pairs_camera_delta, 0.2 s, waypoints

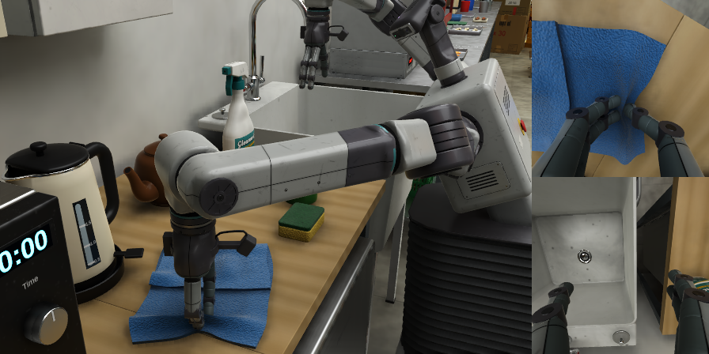R 135 -269 1387, 1 92 40, -42 37 -83, 126, tips 0 -75 146, 12 74 147, -12 74 147. L -97 198 748, 0 91 42, -4 42 -91, 2, tips 0 13 146, 12 -6 147, -12 -6 147. Camera 501, 0 -92 -40

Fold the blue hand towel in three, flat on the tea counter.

R: position x=+0 y=+0 z=+0 rotation rx=+0.0 ry=-0.1 rz=+0.0 | L: position x=+0 y=+3 z=+1 rotation rx=-0.1 ry=+0.0 rz=-0.1 grip=-2 thumb thumb_x=+0 thumb_y=-13 thumb_z=-5 index index_x=+0 index_y=+11 index_z=-4 middle middle_x=+0 middle_y=+8 middle_z=-3
